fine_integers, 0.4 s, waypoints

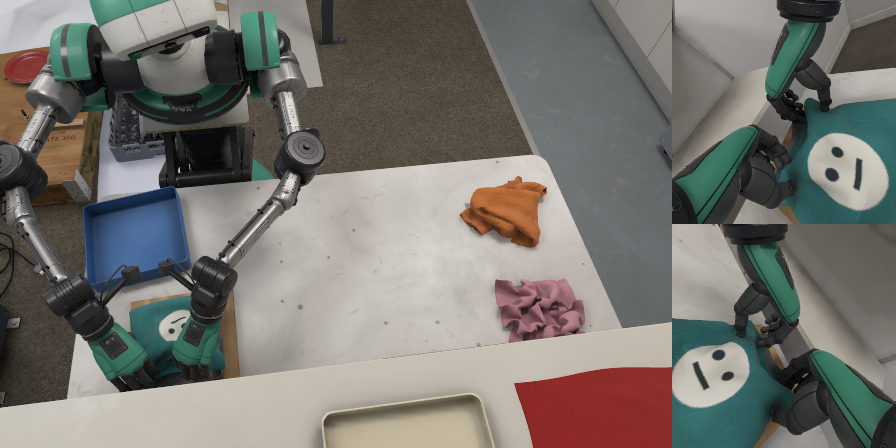R 745 -87 76, 0 0 -100, 81 59 0, 28, tips 14 24 124, 21 67 125, 4 67 125, -12 67 122, -28 69 110. L 741 18 76, 0 1 -100, -82 57 1, 22, tips 14 -26 125, 21 -64 125, 4 -64 125, -13 -64 121, -28 -65 109. Base. Camera 1094 231 1093, -53 9 -85, 14 99 2
74501,-8749,7621,14286,27928,17,2819,1424,2407,12445,2102,6747,12512,404,6706,12506,-1246,6711,12150,-2771,6902,10954,74072,1829,7602,-14631,27773,121,2239,1443,-2644,12475,2059,-6388,12516,424,-6378,12511,-1256,-6355,12144,-2792,-6507,10931,0,0,0

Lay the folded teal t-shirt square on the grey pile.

74501,-8749,8021,14170,27940,57,5013,1493,1411,12449,2102,7819,12514,404,7888,12507,-1237,7933,12156,-2772,8131,10956,74270,1801,8002,-14675,27718,89,5056,1470,-1370,12454,2070,-7929,12528,421,-7883,12518,-1260,-7859,12146,-2751,-8175,10944,-71,-26,1
